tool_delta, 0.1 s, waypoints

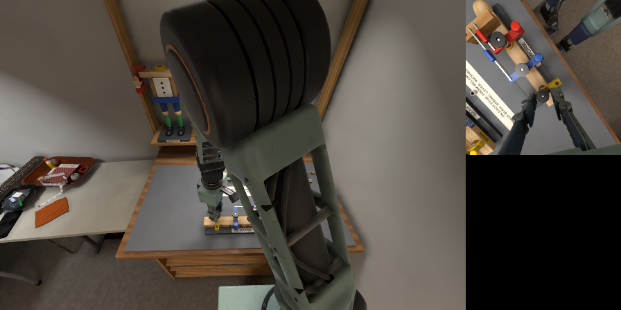R -61 608 338, 0 100 -1, -33 -1 -94, 33. Base. Camera 1588, 0 68 73, 100 0 0

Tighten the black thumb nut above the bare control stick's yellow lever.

R499501499500500501499 B500500500
